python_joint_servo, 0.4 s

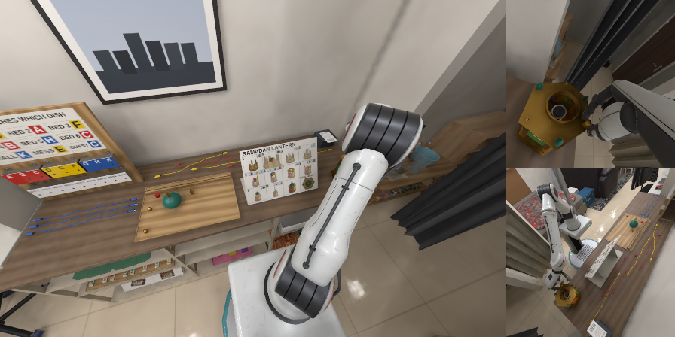R joints 47 30 94 -62 56 78, 426 -554 949, -1 0 -100, -34 -94 0, 0, tips 6 55 177, 35 80 177, 9 63 99, -14 59 88, -31 57 80. Torso joints 531. Base. Head -15 48. Camera 17 134 1597, 65 -17 -74, -26 -97 0
arm.servo_j([0.819, 0.530, 1.632, -1.075, 0.978, 1.355])
arm.gripper.move(0.000)
arm.move_thumb(0.006, 0.055, 0.177)
arm.move_index(0.035, 0.080, 0.177)
arm.move_middle(0.009, 0.063, 0.099)
arm.move_ring(-0.014, 0.059, 0.088)
arm.move_little(-0.031, 0.057, 0.080)
torso.move(0.531)
base.move(0.000, 0.000, 0.000)
head.move(-0.260, 0.837)

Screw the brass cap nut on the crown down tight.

arm.servo_j([0.819, 0.530, 1.631, -1.075, 0.979, 1.354])
arm.gripper.move(0.009)
arm.move_thumb(0.017, 0.046, 0.177)
arm.move_index(0.026, 0.090, 0.178)
arm.move_middle(0.009, 0.063, 0.098)
arm.move_little(-0.030, 0.057, 0.079)
head.move(-0.261, 0.837)
